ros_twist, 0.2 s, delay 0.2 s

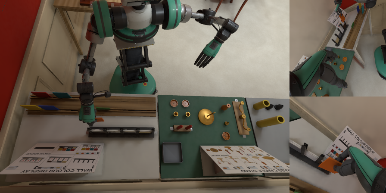R 548 -363 208, 1 -1 -100, 97 -26 1, 1, tips 14 37 124, 23 52 126, 7 54 125, -10 42 56, -22 41 51. L 346 333 307, 0 -1 -100, -58 81 -1, 90, tips 15 6 125, 21 -99 125, 4 -99 125, -12 -100 122, -28 -100 105. Base. Camera 774 -224 1083, -31 18 -93, 26 96 10

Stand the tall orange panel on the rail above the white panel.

right_twist: {linear: {x: 0.116, y: 0.139, z: 0.020}, angular: {x: 0.00, y: -0.05, z: -0.01}}
right_gripper: {position: 0.000}
right_thumb: {thumb_x: 0.000, thumb_y: 0.000, thumb_z: 0.000}
right_index: {index_x: 0.000, index_y: 0.000, index_z: 0.000}
right_middle: {middle_x: 0.000, middle_y: 0.000, middle_z: 0.000}
right_ring: {ring_x: 0.000, ring_y: 0.000, ring_z: 0.000}
right_little: {little_x: 0.000, little_y: 0.000, little_z: 0.000}
left_twist: {linear: {x: 0.000, y: 0.000, z: 0.000}, angular: {x: 0.00, y: 0.00, z: 0.00}}
left_gripper: {position: 0.090}
left_thumb: {thumb_x: 0.000, thumb_y: 0.000, thumb_z: 0.000}
left_index: {index_x: 0.000, index_y: 0.000, index_z: 0.000}
left_middle: {middle_x: 0.000, middle_y: 0.000, middle_z: 0.000}
left_ring: {ring_x: 0.000, ring_y: 0.000, ring_z: 0.000}
left_little: {little_x: 0.000, little_y: 0.000, little_z: 0.000}
cmd_vel: {linear: {x: 0.000, y: 0.000}, angular: {z: 0.00}}
